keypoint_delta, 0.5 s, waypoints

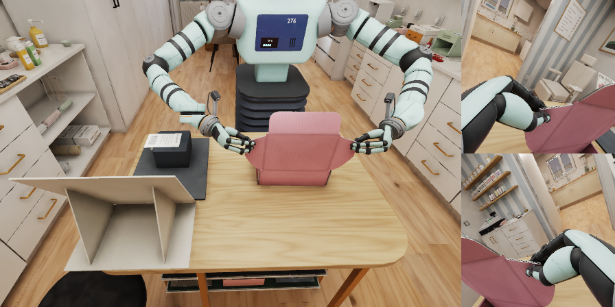R 55 396 519, 96 27 -4, -4 -1 -100, 0, tips 13 33 104, 18 42 105, 3 42 104. L 336 397 514, -96 27 2, 2 0 100, 0, tips 13 -33 104, 18 -42 106, 7 -43 104. Base. Camera 565, 0 64 77, 100 0 0

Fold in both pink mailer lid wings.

R508500539492499430480499433t504531481i497477486m501491494 L496500539502499429514500430t504469482i497523486m497510494 B500500500
